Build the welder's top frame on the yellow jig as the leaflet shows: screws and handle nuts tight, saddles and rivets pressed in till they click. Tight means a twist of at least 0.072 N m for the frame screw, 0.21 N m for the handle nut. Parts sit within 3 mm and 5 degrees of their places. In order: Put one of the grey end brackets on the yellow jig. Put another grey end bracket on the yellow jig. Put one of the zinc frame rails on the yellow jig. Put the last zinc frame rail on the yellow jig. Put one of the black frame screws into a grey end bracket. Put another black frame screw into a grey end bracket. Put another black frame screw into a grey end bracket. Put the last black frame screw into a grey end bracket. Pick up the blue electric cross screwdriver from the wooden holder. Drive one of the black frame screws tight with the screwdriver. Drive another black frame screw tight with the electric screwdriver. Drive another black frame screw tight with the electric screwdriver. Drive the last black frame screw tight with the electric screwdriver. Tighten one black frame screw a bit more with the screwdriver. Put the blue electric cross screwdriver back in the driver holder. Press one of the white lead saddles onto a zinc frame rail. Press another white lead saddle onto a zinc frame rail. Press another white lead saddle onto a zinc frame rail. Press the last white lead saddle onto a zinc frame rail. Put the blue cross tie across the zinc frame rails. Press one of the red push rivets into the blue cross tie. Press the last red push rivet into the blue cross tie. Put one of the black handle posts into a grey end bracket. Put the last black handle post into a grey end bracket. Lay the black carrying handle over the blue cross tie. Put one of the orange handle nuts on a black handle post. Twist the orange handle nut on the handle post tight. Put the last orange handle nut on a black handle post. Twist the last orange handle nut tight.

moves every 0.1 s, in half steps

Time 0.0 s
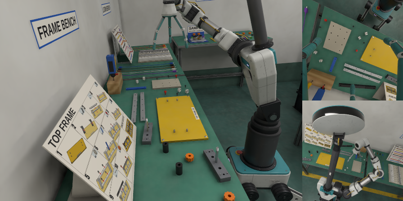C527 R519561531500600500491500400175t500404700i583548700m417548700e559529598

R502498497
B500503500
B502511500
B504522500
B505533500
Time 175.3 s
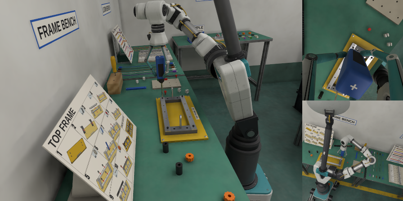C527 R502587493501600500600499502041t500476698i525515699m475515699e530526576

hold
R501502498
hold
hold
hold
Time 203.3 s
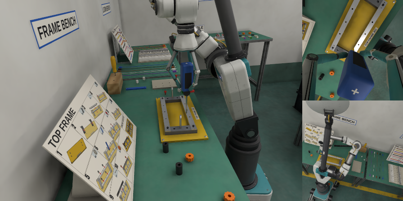C527 R526581438500600500600500502039t500479697i523514699m474515699e511507526

R530500430t499503499
R521502443t499503499
R514502456t499503500
R509502467t499503500
R506502477t499503499m529494491
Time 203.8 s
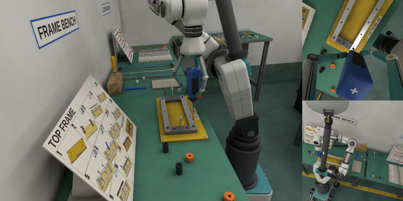C527 R529582427500600500600500502039t500479698i523514699m475515699e509507513

Rt499503499
Rt499503499
R502496497t499503499
Rt499503499
Rt499503499
R502500497t499503499
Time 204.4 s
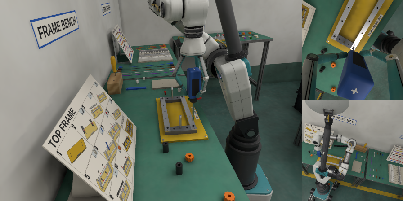C527 R529583426500600500600500502039t500479697i523514699m475515699e509507511

R502506497t499503499
R502514497t499503499
R504518498t499503499
R504516498t499503499
Rt499503499
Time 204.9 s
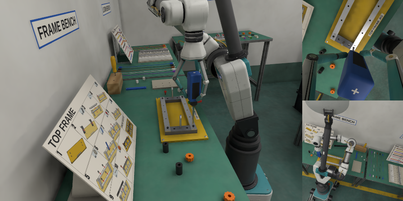C527 R529586426500600500600500502039t500479697i523514699m475515699e508508511

R502502497t499503499
Rt499503499
Rt499502499
Rt499502499
Rt499503499
R504496498t499503500m530494491
R504498498t499503500
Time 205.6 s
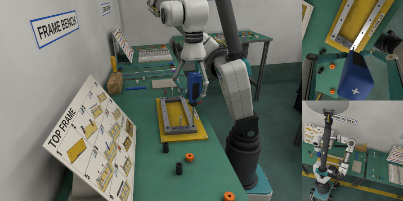C527 R529587426500600500600500502039t500479697i524514699m475515699e508508511

R504500498t499503500m529494491
R503502500t499503499
Rt499503499
R503500500t499503499
R501502498t499503499
R502504497t499502500
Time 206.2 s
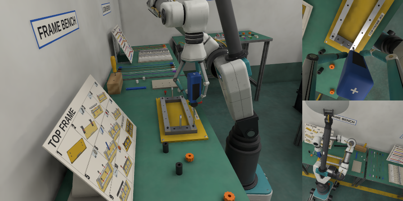C527 R530587426500600500600500502039t500479697i524514699m475515698e508509511

R501504498t499502500
R501506498t499503499i473495492
Rt499503499
Rt499503499m528494492
Rt499503499
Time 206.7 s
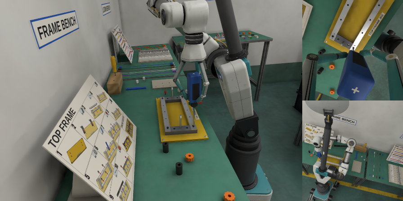C527 R530588426500600499600500502039t500479697i524513699m475515698e507509511

Rt499503499
R502506497t499502500
Rt499502500
Rt499502500
R501506498t499503499
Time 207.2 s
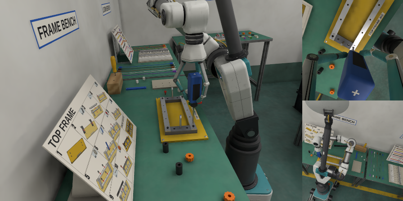C527 R530588426500600500600500502039t500479697i524513699m475515698e507509510

Rt499503499
Rt499503499
Rt499503499
R501506498t499503499
Rt499503499
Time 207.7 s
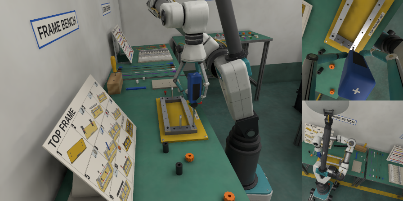C527 R530588426500600499600500502039t500479697i524513699m475515698e507509511

Rt499502500
Rt499502500
R501506498t499502500
Rt499503499
Rt499503499
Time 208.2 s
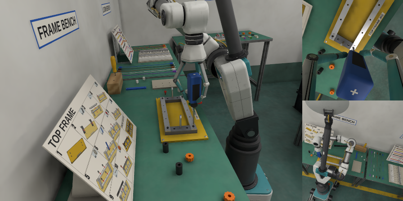C527 R530588426500600500600500502039t500479697i524513699m475515698e507509510

Rt499503499
R501506498t499503499
Rt499503500
Rt499502500
R501506498t499502500
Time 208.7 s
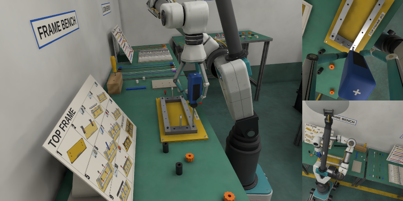C527 R530588426500600499600500502039t500479697i524513699m475515698e507509511

Rt499503499
R501508498t499503499
Rt499503499
Rt499502499
Rt499502499
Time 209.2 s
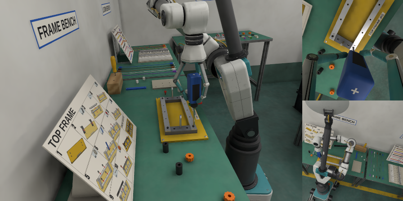C527 R530588426500600500600500502039t500479697i524513699m475515698e507509510

Rt499503500m528495492
Rt499503500
Rt499502500
R501508498t499502499m528494492
Rt499502499
